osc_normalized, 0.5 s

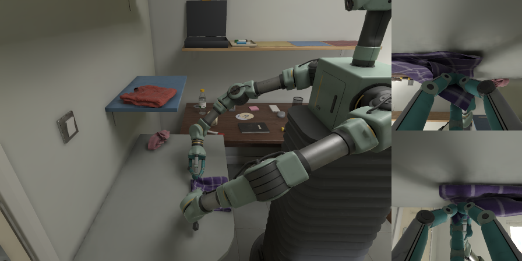R 578 -81 827, 1 79 -62, -87 31 38, 1, tips 0 -7 147, 9 4 149, -6 6 149. L 557 55 821, -3 -79 -62, 88 27 -39, 0, tips 0 5 148, 6 -2 149, -9 -7 149. Base. Camera 521 768 1543, 5 -88 -48, -100 -5 -2

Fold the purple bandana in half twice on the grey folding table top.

[0.006, -0.001, -0.008, -0.005, 0.016, -0.001, 0.44, 0.000, 0.000, 0.000, 0.000, 0.000, 0.000, 0.000, 0.000, 0.000, 0.002, 0.000, -0.009, -0.009, 0.009, 0.004, 0.42, 0.000, 0.000, 0.000, 0.000, 0.000, 0.000, 0.000, 0.000, 0.000, 0.000, 0.000, 0.000]
